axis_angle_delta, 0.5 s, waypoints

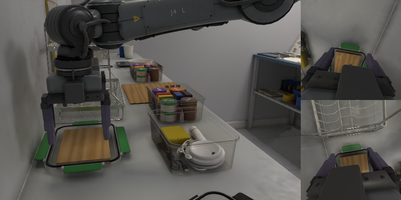R 642 -145 98, -1 -34 -94, -100 1 0, 94. L 647 108 101, 0 0 -100, 100 -1 0, 94. Base. Camera 615 625 324, -20 -93 -29, -98 21 0

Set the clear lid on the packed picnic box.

right position: -0.1 -2.3 -7.5; rotation: -1.00 0.01 0.02 0.5
left position: -0.1 -0.1 -7.8
base: 0.0 0.0 0.0
